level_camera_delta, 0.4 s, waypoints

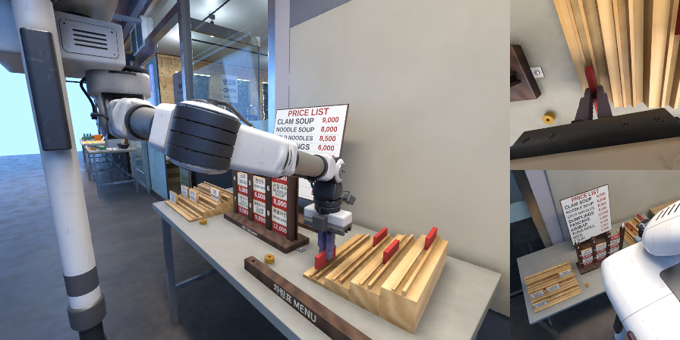R 183 333 581, 1 100 0, 70 -1 -72, 9. Base. Camera 391, 0 18 98, 100 1 0

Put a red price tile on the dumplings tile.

R458347531500474501491 B500500500
